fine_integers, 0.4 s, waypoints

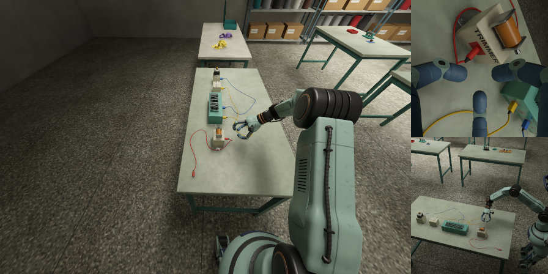R 586 35 114, 5 70 -71, 89 29 35, 32, tips 0 -24 132, 21 12 133, -21 12 133. Base. Camera 45 211 736, 62 1 -78, 1 -100 0
58567,3539,11446,-13943,-22076,-9513,3190,0,-2411,13229,2058,1208,13277,-2054,1218,13262,0,0,0

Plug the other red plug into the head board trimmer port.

56113,5275,15672,-12553,-22690,-9038,1127,0,-1401,12891,826,521,12705,-824,531,12691,-2,8,3
